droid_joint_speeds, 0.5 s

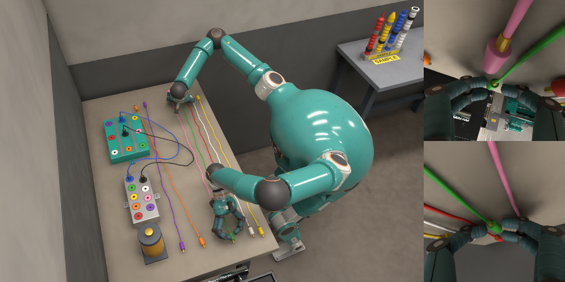R joints 139 96 -116 115 80 -103 71, 431 -481 7, -16 -59 -79, 90 -42 13, 20, tips 0 -19 129, 12 18 130, -12 18 131. L joints 149 52 -123 114 -80 98 -80, 455 257 8, -1 72 -69, -94 -23 -23, 20, tips 0 19 129, 12 -18 131, -12 -18 131. Torso joints 293. Base. Camera 708 741 1162, -22 -61 -76, -94 33 0

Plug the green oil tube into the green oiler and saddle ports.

[0.00, 0.00, 0.00, 0.00, 0.00, 0.00, 0.00, 0.92, 0.000, 0.010, 0.001, 0.000, -0.011, -0.003, 0.000, -0.010, 0.000, 0.00, 0.00, 0.00, 0.00, 0.00, 0.00, 0.00, 0.92, 0.000, -0.011, -0.001, 0.000, 0.010, 0.000, 0.000, 0.010, 0.000, 0.000, 0.000, 0.000, 0.000]
